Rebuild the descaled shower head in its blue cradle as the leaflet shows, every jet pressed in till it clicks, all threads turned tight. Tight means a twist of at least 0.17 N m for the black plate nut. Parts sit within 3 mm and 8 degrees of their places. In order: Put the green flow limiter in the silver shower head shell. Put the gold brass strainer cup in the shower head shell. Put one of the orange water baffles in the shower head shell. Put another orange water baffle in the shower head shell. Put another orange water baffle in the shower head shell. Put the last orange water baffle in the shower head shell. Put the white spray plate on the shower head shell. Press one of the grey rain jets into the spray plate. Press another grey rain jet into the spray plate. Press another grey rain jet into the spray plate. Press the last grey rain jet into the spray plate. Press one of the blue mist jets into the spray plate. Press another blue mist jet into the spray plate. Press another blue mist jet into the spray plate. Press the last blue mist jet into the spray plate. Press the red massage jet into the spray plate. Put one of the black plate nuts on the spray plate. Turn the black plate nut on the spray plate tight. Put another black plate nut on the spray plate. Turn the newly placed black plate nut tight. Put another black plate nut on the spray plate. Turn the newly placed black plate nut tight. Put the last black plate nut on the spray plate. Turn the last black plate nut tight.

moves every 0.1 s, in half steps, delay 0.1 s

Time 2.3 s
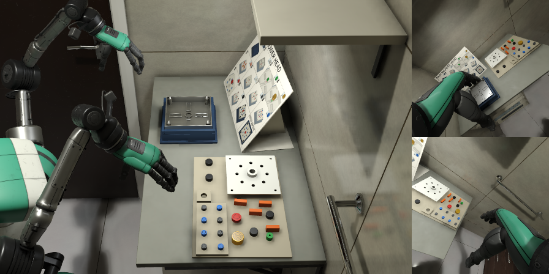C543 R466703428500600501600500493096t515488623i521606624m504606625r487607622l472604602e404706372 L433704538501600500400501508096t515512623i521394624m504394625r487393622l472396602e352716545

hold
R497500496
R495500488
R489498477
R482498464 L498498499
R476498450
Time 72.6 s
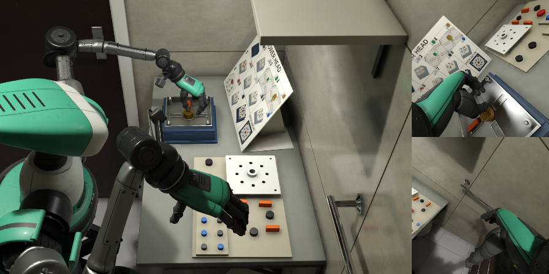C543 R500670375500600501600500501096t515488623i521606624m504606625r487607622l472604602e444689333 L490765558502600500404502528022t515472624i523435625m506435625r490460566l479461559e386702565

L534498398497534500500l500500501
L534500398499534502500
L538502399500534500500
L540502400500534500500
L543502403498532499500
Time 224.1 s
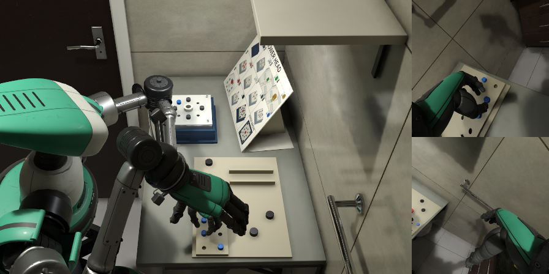C543 R500670375500600501600500501096t515488623i521606624m504606625r487607622l472604602e444689333 L498777445502600499413502549024t515473624i524433625m506434625r490460566l479461560e461731542

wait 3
L500506503
L502512504
L500518503
L499522502498500499500
L499520502
L500514500
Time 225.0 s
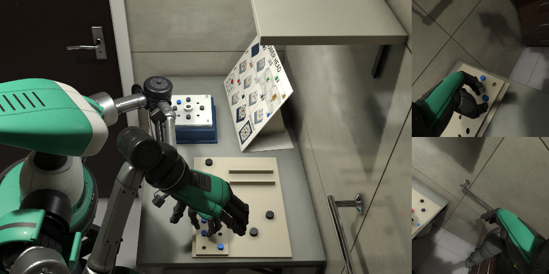C543 R500670375500600501600500501096t515488623i521606624m504606625r487607622l472604602e444689333 L498781446502600499413503549024t515473624i524433625m506434625r490460566l479461560e459733543

L500508500
L500504500
L500502500
hold
hold
L500500500500502500500t500495500i500505500m500505500
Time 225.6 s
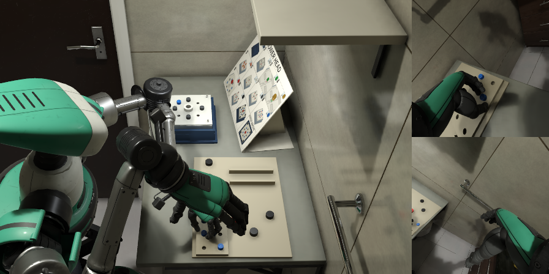C543 R500670375500600501600500502096t515488623i521606624m504606625r487607622l472604602e444689333 L499782446502600498413503549024t515473624i524433625m506434625r490460566l479461560e459734543

L500498500
L500498500500500500500t500495500i500505500m500505500
L500498500500498500500t500496500i500506500m500505500
Lt500496500i500505500m500505500
L500500500500502500500t500498500i500506500m500506500
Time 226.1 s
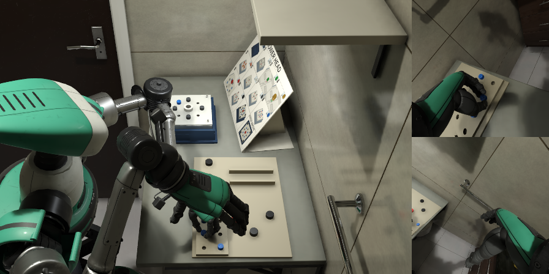C543 R500670375500600501600500501096t515488623i521606624m504606625r487607622l472604602e444689333 L499782446502600498413503549012t515467625i524441626m506441626r490460566l479461560e460734543

L500500500500500500500t500496499i499502499m500502499
Lt501491497i499504498m500503497r500499498l500500498
L497500500500500500500t501485495i498506497m499505496r500500497
L497500500500502500500i499507497m499506497r500500497l501500497
L500498500t501486495i498508497m500507497r500500497
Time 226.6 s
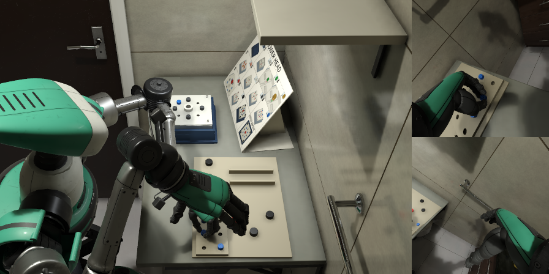C543 R500670375500600501600500501096t515488623i521606624m504606625r487607622l472604602e444689333 L498782446502600498413503550009t515465624i524441625m506442625r490460563l479461558e459734543

L500496500r500500497l501499498
L500486500r500500497l500500498e503486500
L499476502500498500500r500500497l500500498
L498464512
L499460526500496500500r500499497l500499498
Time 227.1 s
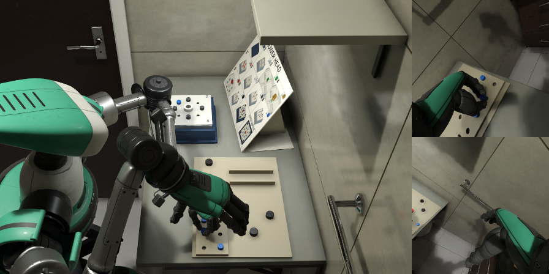C543 R500670375500600501600500501096t515488623i521606624m504606625r487607622l472604602e444689333 L498778447502600498413503549009t515465624i523442625m507442625r490460559l479460554e459731544

L499462551500490500500
L496468576500484500500
L496472591500482500500r499499499l500499498
L496476601502482501500
L496480604502480501500
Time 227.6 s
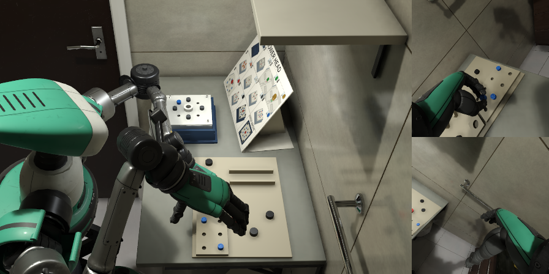C543 R500670375500600501600500502096t515488623i521606624m504606625r487607622l472604602e444689333 L498769467503600499407503537009t515465624i523442625m507442625r490459557l478459552e445727557

L496482604500480500500r500499499
L493484604500480500500
L495484605502480501500
L495484605502480501500
L496484604502480501500
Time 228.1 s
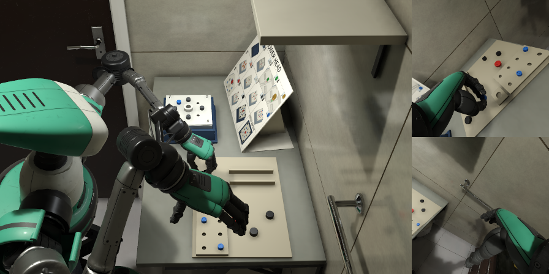C543 R500670375500600501600500502096t515488623i521606624m504606625r487607622l472604602e444689333 L496765495503600499402503519009t515465624i523442625m507442625r490458556l478458551e420722568

L495488605502480501500
L495488605500480500500
L495488605500480500500
L496488607502480501500e432498500
L496488607502480501500
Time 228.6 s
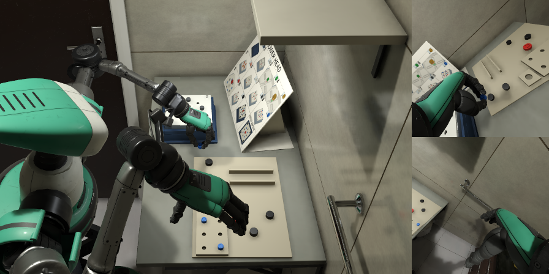C543 R500670375500600501600500502096t515488623i521606624m504606625r487607622l472604602e444689333 L495762523502600500400502501009t515465624i523442625m507442625r490458556l478458551e398719570

L496490604500480500500
L495492605500480500500
L495492605502480501500
L495492605502480501500
L495494605501480498500e477502493
